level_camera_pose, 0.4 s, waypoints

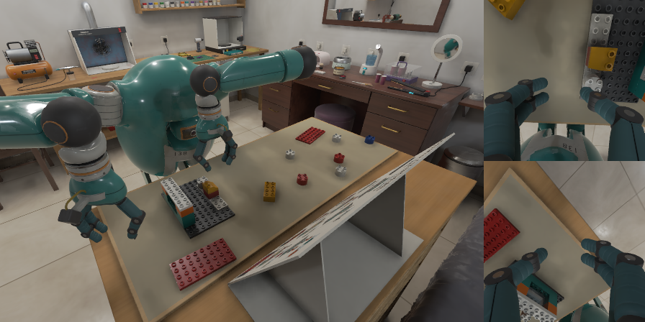R -256 381 325, -5 100 0, -100 -5 3, 46, tips 0 -32 145, 12 31 146, -12 31 146. L -79 400 588, 4 100 1, -82 4 -57, 44, tips 0 31 145, 12 -31 146, -12 -30 146. Base. Camera 1334, -1 56 83, 100 2 0
R436595331495600500400495503046t500500500i500500500m500500500 L480600397504600501418504443044t500500500i500500500m500500500 B500500500

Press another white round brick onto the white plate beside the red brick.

R436595331495600500400495503047 L511600415503600502419504442047t500501500i500499501m500498500
